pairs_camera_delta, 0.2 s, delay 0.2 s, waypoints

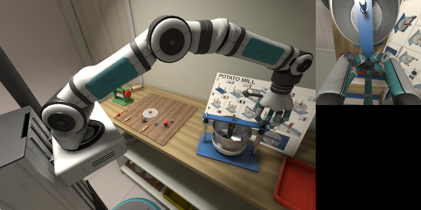R 445 72 582, 9 82 56, 99 -14 4, 23, tips 0 -19 146, 20 -7 146, 12 16 146, -12 15 145, -19 -6 146. Base. Camera 1650, -10 -82 -56

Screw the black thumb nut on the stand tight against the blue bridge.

position x=+0 y=-1 z=+0 rotation rx=+2.6 ry=+21.8 rz=+14.8 grip=-14 thumb thumb_x=+0 thumb_y=+7 thumb_z=-4 index index_x=-11 index_y=+4 index_z=-6 middle middle_x=-7 middle_y=-9 middle_z=-6 ring ring_x=+6 ring_y=-9 ring_z=-5 little little_x=+14 little_y=+3 little_z=-7 | base forward=+0 left=+0 turn_left=+0.0
